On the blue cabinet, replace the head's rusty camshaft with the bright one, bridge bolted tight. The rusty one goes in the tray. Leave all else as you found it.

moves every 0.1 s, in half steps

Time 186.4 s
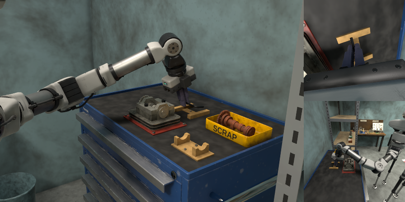C519 R529591511525594521578467553005e432571479

R500524502
R500518500
R500510498
hold
hold
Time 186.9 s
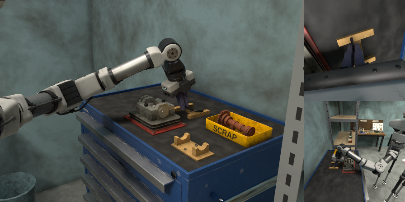C519 R529595511526594521578467553005e432573479

R500504500500500502511
hold
hold
hold
hold
hold
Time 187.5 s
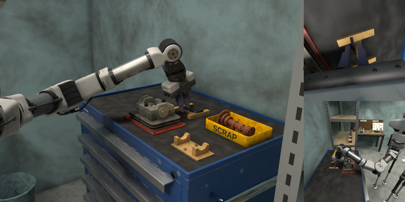C519 R529595511525594521578467553016e432573479

R500500500
hold
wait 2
R496486497
R491468492500500500540
R483446484498500502540
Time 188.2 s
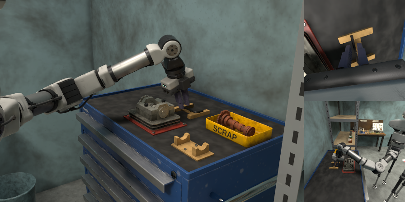C519 R527591510525595521579468553016e431571480

R476430479497500505540
R471420474492500511540e495434505
R466416467489500514540
R462414464487500516500e484390499
R462414464487500516500e477374493
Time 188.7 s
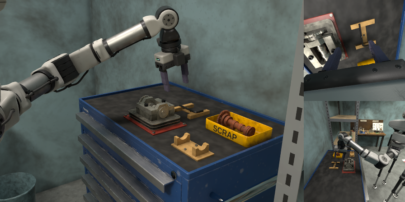C519 R519569502514598513581481555070e430552481

R460412466487498516500e481380484
R464416464485498515500e492394476
R468424467487500514500e501422476
R471432472489500512500
R478450479492500511500
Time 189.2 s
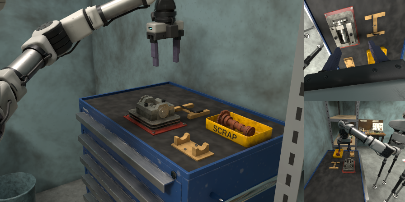C519 R510549493502600502582498557070e428528475

R486468487495500507500e504472489
R493486495e499482494
Re498492498
hold
hold
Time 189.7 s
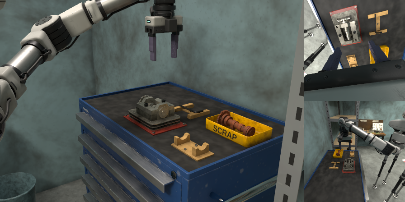C519 R508546492499600500582500557070e428524474

hold
hold
hold
hold
hold
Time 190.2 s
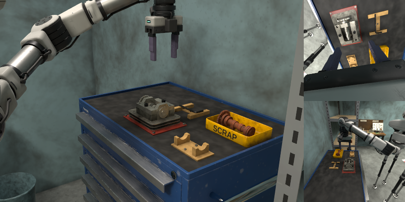C519 R508546492499600500582500557070e428524474

done
